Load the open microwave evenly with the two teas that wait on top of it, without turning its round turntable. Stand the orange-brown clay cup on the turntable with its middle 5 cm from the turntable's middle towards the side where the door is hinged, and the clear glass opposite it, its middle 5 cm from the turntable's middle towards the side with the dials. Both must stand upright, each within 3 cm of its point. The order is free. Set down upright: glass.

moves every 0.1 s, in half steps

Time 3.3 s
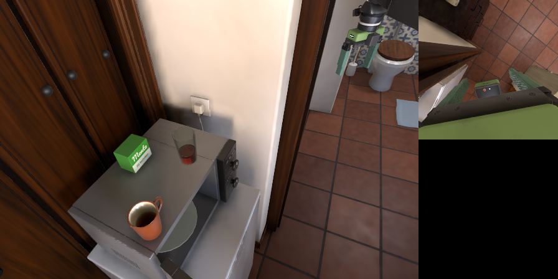C544 R630624455500600500595500531110e633557431

hold
R491500488500498502500
R478500471502494506500
R459498444503490512500
R444498419505486516500
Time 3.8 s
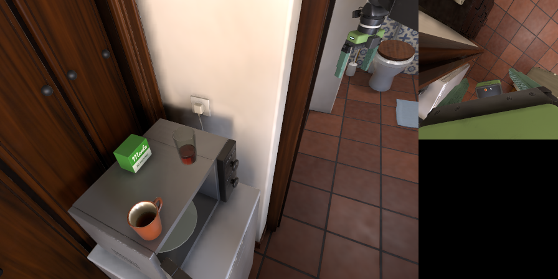C544 R626624450496600501594503535110e632557426

R431496401505482518500
R422494392507480520500
R418492392507480522500
R414492392507482522497
R411490396507482522500
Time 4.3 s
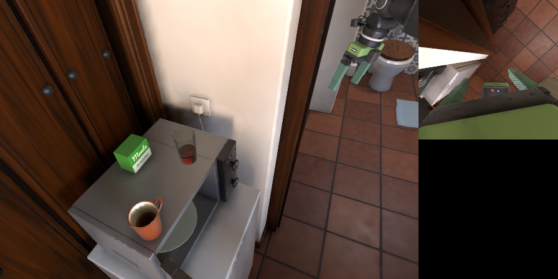C544 R609622427481598505586514548107e627557401

R407488399507482522497
R403484403507480524500
R401482405505480524497
R397480411505480526500
R394478415507478526497
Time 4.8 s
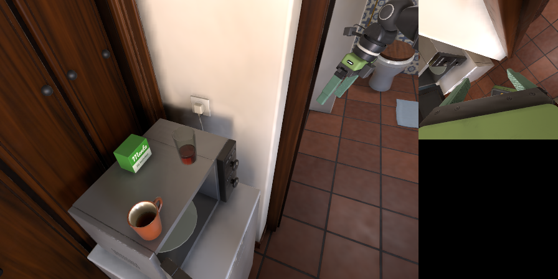C544 R590620408466594506577524560101e619557380

R388476422509478526500
R384472426509478526496
R380470432511480525500
R377468440511480525500
R375464446513480527500
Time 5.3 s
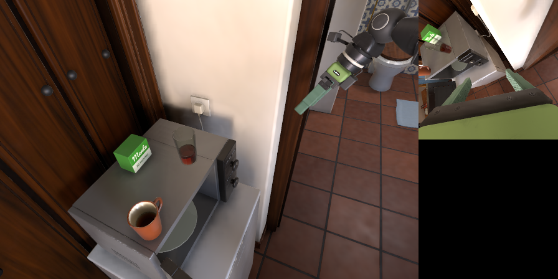C544 R562613391447585507560531574094e609557364

R373460452515480527500
R374458456519482527500
R372454460521484527497
R370450467524484529497
R370446471527486529500
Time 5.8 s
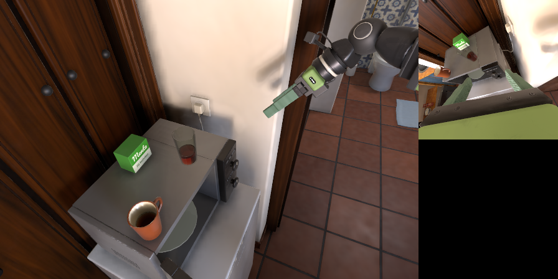C544 R535605382431571511543529585091e596557354

R373442474529488529500
R375436474534490530500
R379432476536490530500
R385426476536492530500
R393426477535494528500
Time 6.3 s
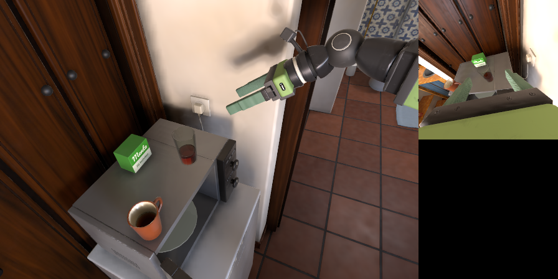C544 R509591376417552520532514594091e582557345

R403426475535496528500
R419434476531498524500
R439446481525498519500
R461464488517500513500
hold
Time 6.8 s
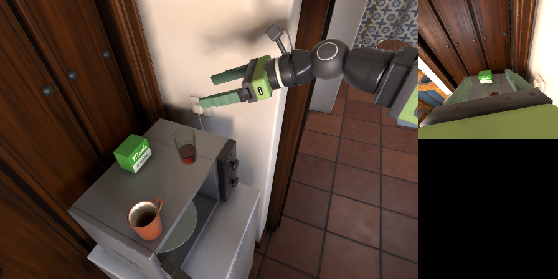C544 R495581372411536527529501596091e573557337

R492492498
hold
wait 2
R500502502
R500510500e500510502
R500522500e502522502
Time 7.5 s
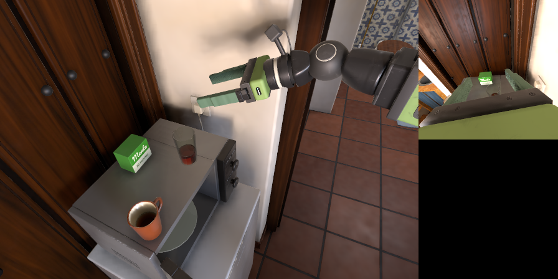C544 R494580372410534528529500596091e573557336

R500538500e502538502
R500548500e500548502
R500560500e498554502
R500570500e498556502
R500570500e496556502
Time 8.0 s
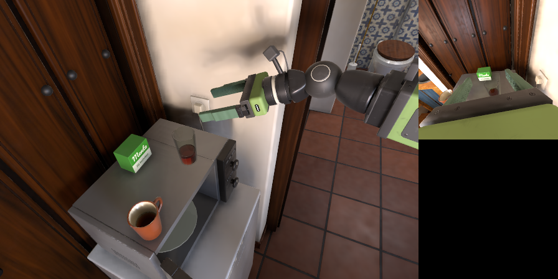C544 R494592372411535527529500596091e573567336

R500568502e498556502
R500562502e500556502
R500560500e500556502
R500562500e500556502
R500562500e500556502
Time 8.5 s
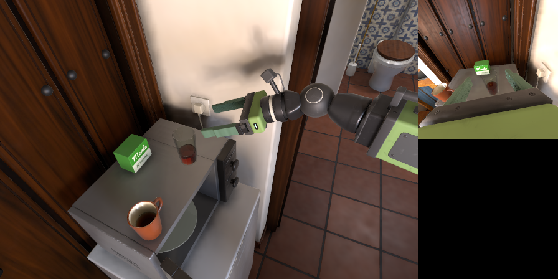C544 R494605372411536527529500596091e572580336

R500562500e500556502
R500560500e500556502
R500560500e500556502
R500562500e500556502
R500562500e500556502
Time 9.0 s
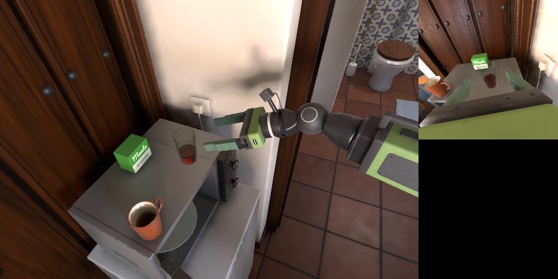C544 R494617372411536527529500596091e572592336

R500562500e500556502
R500560500e500556502
R500560500e500556502
R500556500e500556502
R500548502e502556502
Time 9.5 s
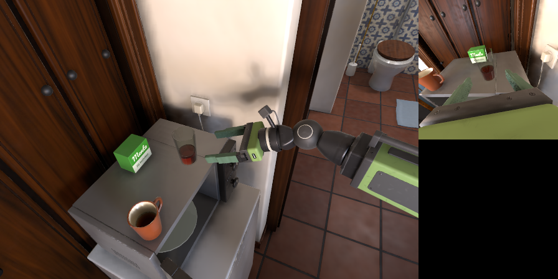C544 R494629372410535528529500596091e572605336

R500536502e502542502
R500522500
R500508500
hold
hold
hold
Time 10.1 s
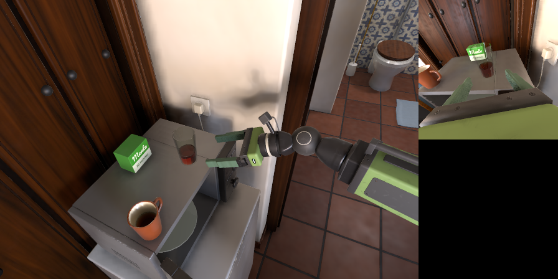C544 R494633372410534528529500596091e573610336

R482502505
R462502508
R437502515500498500500
R421504518
R417502520
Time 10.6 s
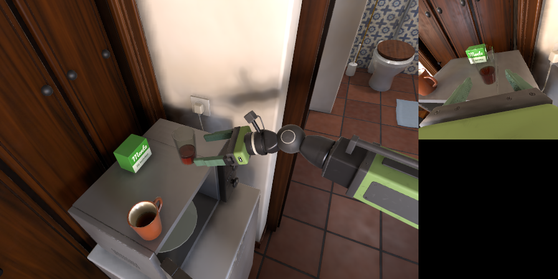C544 R483633374410534527529500596091e564610340

R423502518500500500500
R437500517500500498500
R449500513
R461500512
R470502510
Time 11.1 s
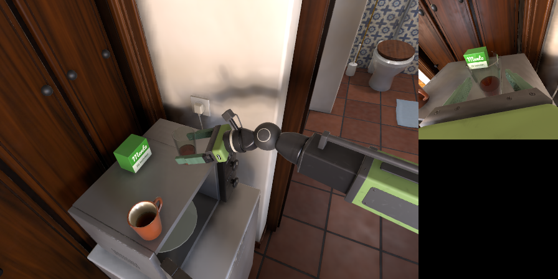C544 R471634378410535527528500596091e551610344

R482500507
R492500502
hold
R500500500500500500460
R500500500500500500460
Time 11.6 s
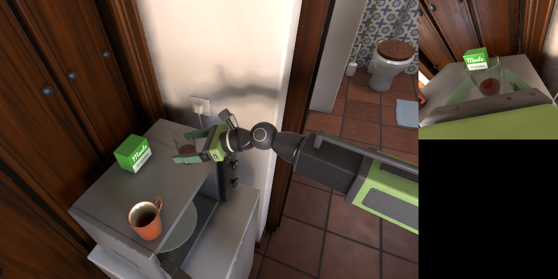C544 R469634378410535527529500596081e549610345

R500500500500500500460
R500500500500500500473
hold
hold
hold
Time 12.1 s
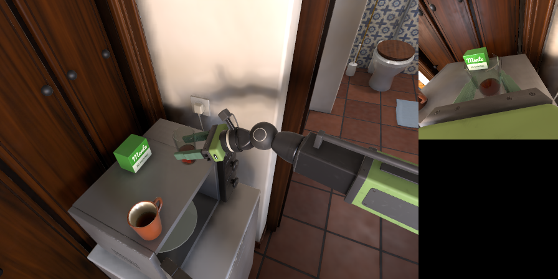C544 R469634378410535527529500596061e549610345

hold
R500488498502502506500
R502476494503504512500
R509474478503512512500
R518478459503522510500
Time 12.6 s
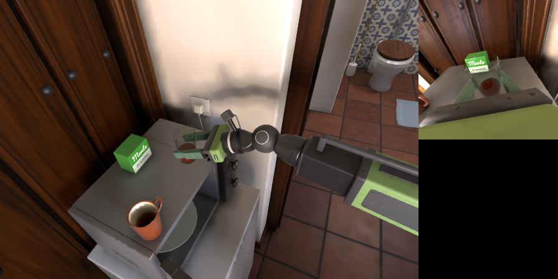C544 R470631377410531529531500595061e550610342

R523486445502528506500
R525492439502530504500
R525496441500530502500
R525500441500530500500
R525500441500530500500
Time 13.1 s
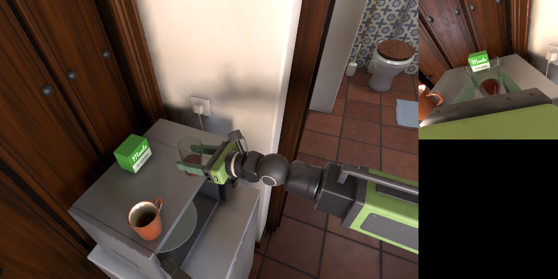C544 R475630363419529550552500585061e552610320

R525498441500530500500
R529498434500534500500
R534498424500542500500
R540496414500546502500
R542496412502548502500
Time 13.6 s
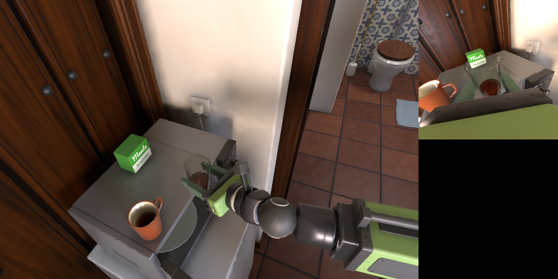C544 R482630347436529571574500567061e550610296

R540496422502540502500
R533498438502532500500
R522498461500520500500
R511500481
hold
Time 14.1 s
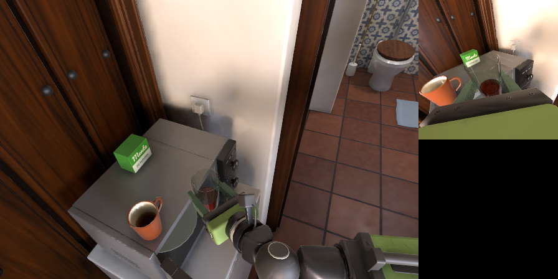C544 R487629336450528582585500552061e546610278

hold
hold
hold
R500506500e500508500
R500516500e500518500
